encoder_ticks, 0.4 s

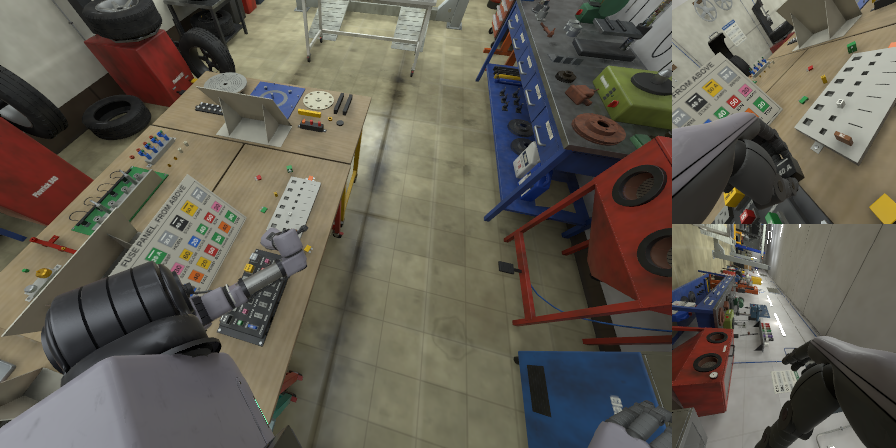R joints -11 52 135 154 46 -163, 509 -376 1269, 72 -62 -30, 67 53 52, 96, tips 15 -12 123, 26 105 124, 5 106 125, -16 106 122, -40 102 103. L joints -20 18 102 -19 -93 110, 258 476 939, 1 2 -100, 25 -97 -1, 22, tips 15 -29 124, 22 -66 125, 5 -66 125, -12 -42 56, -28 -39 51. Torso joints 667. Base. Camera 201 51 1763, 31 38 -87, 78 -63 0
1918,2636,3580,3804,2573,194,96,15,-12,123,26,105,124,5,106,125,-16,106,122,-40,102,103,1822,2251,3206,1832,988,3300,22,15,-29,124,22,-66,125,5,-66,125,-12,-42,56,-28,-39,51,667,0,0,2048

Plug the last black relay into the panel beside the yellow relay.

1918,2634,3581,3803,2573,193,96,15,-12,123,26,105,124,5,106,125,-16,106,122,-40,102,103,1635,2303,3370,1894,910,3482,7,18,-55,114,21,-51,120,5,-52,119,-12,-42,56,-27,-39,51,667,0,0,2048
